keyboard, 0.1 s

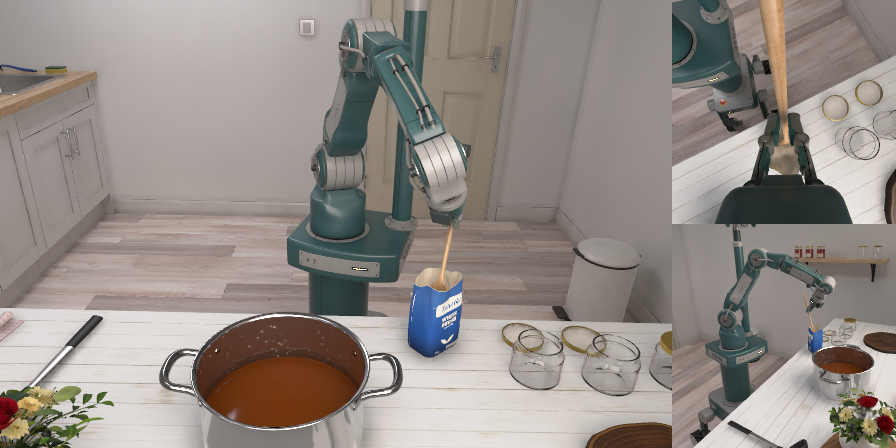R 214 410 894, 28 76 58, 90 0 -43, 9. Base. Camera 647, 0 42 91, 100 -1 0

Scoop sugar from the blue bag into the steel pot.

> a2 f14 s3 i1 x9
